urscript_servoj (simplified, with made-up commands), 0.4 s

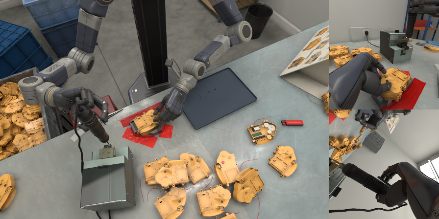R joints 59 42 -31 80 109 -79 -154, 578 -314 250, 96 28 3, -28 96 4, 39, tips 16 21 125, 24 75 126, 7 74 126, -10 43 56, -22 42 51. L joints 28 43 -88 88 24 -20 65, 503 -132 56, 5 -75 -66, -91 24 -34, 13, tips 15 -27 124, 15 -66 125, 6 -43 74, -10 -41 67, -21 -39 60. Torso joints 489. Base. Camera 883 -178 738, -50 11 -86, 28 96 -4
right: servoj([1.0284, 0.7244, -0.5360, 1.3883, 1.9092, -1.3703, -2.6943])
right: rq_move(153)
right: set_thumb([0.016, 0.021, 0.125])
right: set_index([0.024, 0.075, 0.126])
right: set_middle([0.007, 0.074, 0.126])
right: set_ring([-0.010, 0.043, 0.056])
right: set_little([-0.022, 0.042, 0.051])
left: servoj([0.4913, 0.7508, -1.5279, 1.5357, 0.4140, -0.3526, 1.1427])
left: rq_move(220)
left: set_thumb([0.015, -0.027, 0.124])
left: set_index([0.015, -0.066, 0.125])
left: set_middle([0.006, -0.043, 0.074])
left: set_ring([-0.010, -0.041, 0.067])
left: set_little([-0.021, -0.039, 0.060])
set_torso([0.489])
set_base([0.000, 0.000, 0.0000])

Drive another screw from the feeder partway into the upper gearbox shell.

right: servoj([1.0222, 0.7180, -0.5341, 1.3842, 1.9013, -1.3732, -2.7462])
right: rq_move(193)
right: set_thumb([0.014, 0.033, 0.122])
right: set_index([0.023, 0.070, 0.125])
right: set_middle([0.006, 0.068, 0.123])
right: set_ring([-0.010, 0.043, 0.055])
left: servoj([0.4879, 0.7461, -1.5274, 1.5275, 0.4082, -0.3516, 1.1405])
left: rq_move(207)
left: set_thumb([0.010, -0.022, 0.125])
left: set_ring([-0.010, -0.041, 0.066])
